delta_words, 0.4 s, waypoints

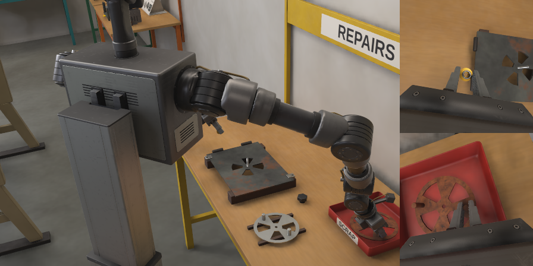R 518 1070 1178, 49 86 14, 27 0 -96, 12. L 7 961 1790, 50 86 10, 20 0 -98, 29. Base. Camera 1095, -4 48 88, 100 9 0

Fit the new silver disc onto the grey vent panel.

R up 1 tipaway 0 open 27 L left 1 tipaway 0 close 29 B500500500
